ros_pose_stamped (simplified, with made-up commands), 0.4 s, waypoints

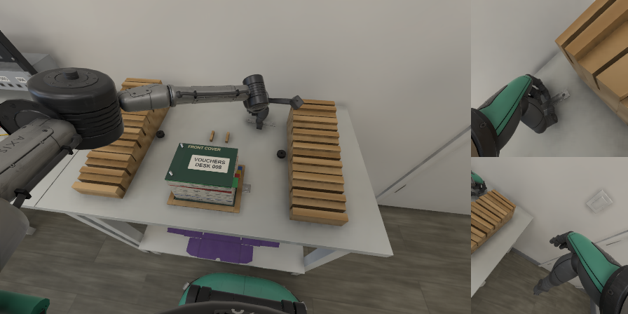R 404 -404 258, 1 1 -100, 100 0 1, 96, tips 15 -12 123, 21 106 124, 4 106 125, -13 107 122, -28 104 102. L 641 2 -3, 1 1 -100, -100 9 -1, 5, tips 18 -32 107, 19 -60 108, 7 -44 65, -10 -41 58, -21 -41 52. Base. Head 8 45. Camera 143 11 464, 59 10 -80, 14 -99 -2
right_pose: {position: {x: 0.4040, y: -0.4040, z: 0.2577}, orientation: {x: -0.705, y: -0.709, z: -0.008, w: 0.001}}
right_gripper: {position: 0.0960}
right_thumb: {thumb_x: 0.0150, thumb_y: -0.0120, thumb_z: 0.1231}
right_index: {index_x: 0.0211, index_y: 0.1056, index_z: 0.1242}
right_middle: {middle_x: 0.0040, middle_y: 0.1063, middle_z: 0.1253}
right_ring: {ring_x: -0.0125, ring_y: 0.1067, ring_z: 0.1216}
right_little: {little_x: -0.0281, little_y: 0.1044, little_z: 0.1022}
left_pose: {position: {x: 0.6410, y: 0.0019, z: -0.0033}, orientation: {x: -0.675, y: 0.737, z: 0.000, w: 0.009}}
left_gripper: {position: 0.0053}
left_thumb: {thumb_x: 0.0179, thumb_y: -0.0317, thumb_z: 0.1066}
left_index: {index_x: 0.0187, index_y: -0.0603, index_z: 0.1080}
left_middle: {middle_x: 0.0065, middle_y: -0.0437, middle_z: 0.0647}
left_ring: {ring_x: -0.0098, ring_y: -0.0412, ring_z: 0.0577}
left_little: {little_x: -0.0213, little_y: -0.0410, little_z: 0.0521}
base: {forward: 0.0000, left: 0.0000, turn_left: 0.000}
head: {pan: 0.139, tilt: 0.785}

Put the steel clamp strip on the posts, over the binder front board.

right_pose: {position: {x: 0.4040, y: -0.4039, z: 0.2579}, orientation: {x: -0.705, y: -0.709, z: -0.008, w: 0.001}}
right_thumb: {thumb_x: 0.0149, thumb_y: -0.0120, thumb_z: 0.1231}
left_pose: {position: {x: 0.6406, y: 0.0017, z: 0.0388}, orientation: {x: -0.650, y: 0.760, z: 0.000, w: 0.010}}
left_gripper: {position: 0.0000}
left_thumb: {thumb_x: 0.0179, thumb_y: -0.0378, thumb_z: 0.1035}
left_index: {index_x: 0.0196, index_y: -0.0525, index_z: 0.1049}
left_middle: {middle_x: 0.0065, middle_y: -0.0452, middle_z: 0.0632}
left_ring: {ring_x: -0.0098, ring_y: -0.0418, ring_z: 0.0566}
left_little: {little_x: -0.0210, little_y: -0.0411, little_z: 0.0518}
base: {forward: 0.0002, left: 0.0001, turn_left: 0.000}
head: {pan: 0.140, tilt: 0.784}
